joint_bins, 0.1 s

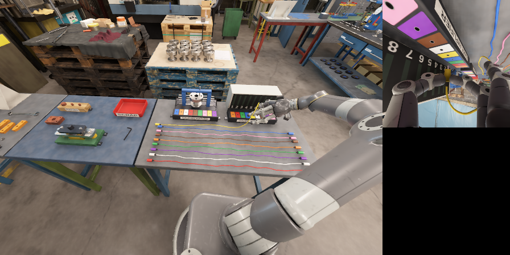R joints 59 47 38 83 9 74 139, 682 -161 104, 36 71 -60, -90 44 -2, 7, tips 0 -13 158, 30 95 176, 0 17 161, -30 95 176. Torso joints 672. Base. Camera 16 167 676, 63 9 -77, 14 -99 0

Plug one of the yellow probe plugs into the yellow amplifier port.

128 128 128 128 128 128 128 0 128 126 130 128 126 129 128 131 131 128 125 129 128 128 128 128
